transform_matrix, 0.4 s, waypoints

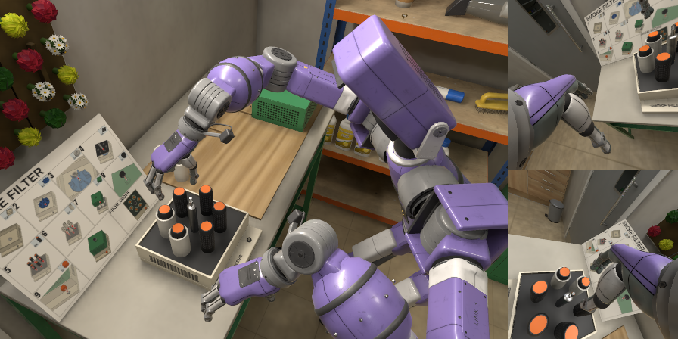R 626 -19 231, -1 1 -100, 92 39 -1, 66, tips 15 6 124, 23 87 126, 6 87 125, -10 40 65. L 503 254 202, 0 0 -100, -100 0 0, 96, tips 15 12 123, 21 -106 124, 4 -106 125, -13 -107 122. Base. Camera 536 566 882, -11 -69 -72, -99 11 4
right matrix: -0.390 0.921 -0.012 0.626 0.921 0.390 0.008 -0.019 0.012 -0.007 -1.000 0.231; gripper: 0.066; thumb: 0.015 0.006 0.124; index: 0.023 0.087 0.126; middle: 0.006 0.087 0.125; ring: -0.010 0.040 0.065
left matrix: 0.000 -1.000 0.000 0.503 -1.000 0.000 -0.002 0.254 0.002 0.000 -1.000 0.202; gripper: 0.096; thumb: 0.015 0.012 0.123; index: 0.021 -0.106 0.124; middle: 0.004 -0.106 0.125; ring: -0.013 -0.107 0.122
base: 0.000 0.000 0.000

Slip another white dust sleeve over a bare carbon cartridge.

right matrix: -0.220 0.975 -0.009 0.619 0.975 0.220 0.006 -0.184 0.007 -0.008 -1.000 0.201; ring: -0.010 0.040 0.066
left matrix: 0.001 -1.000 0.000 0.504 -1.000 -0.001 -0.001 0.253 0.001 0.000 -1.000 0.202
